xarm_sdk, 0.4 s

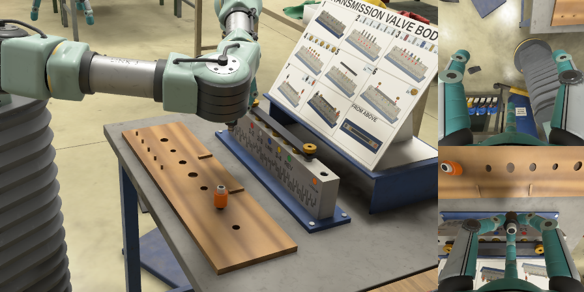R 464 -396 151, -1 0 -100, 85 53 -1, 22, tips 0 -19 146, 18 10 146, -16 9 146. L 439 110 280, 0 0 -100, 0 -100 0, 142, tips 0 82 147, 71 -41 147, -71 -41 147. Base. Camera -411 -1007 644, 71 52 -48, 61 -79 4
right.set_servo_cartesian([463.9, -395.7, 151.3, -179.6, -0.2, 122.2])
right.set_gripper_position(131)
right.move_thumb(0.0, -18.7, 145.5)
right.move_index(17.6, 9.7, 145.8)
right.move_middle(-15.6, 8.9, 145.6)
left.set_servo_cartesian([439.4, 109.7, 280.4, -179.9, 0.1, 0.1])
left.set_gripper_position(850)
left.move_thumb(0.0, 82.0, 146.6)
left.move_index(71.1, -41.1, 146.5)
left.move_middle(-71.1, -41.1, 146.5)
base.move(0.0, 0.0, 0.0)

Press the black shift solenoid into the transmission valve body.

right.set_servo_cartesian([559.4, -333.2, 161.5, -179.9, 0.1, 122.2])
right.set_gripper_position(43)
right.move_thumb(0.0, -5.7, 138.8)
right.move_index(0.4, -0.3, 135.8)
right.move_middle(2.1, -1.1, 134.6)
left.set_servo_cartesian([439.2, 109.6, 280.5, -179.9, 0.2, 0.1])
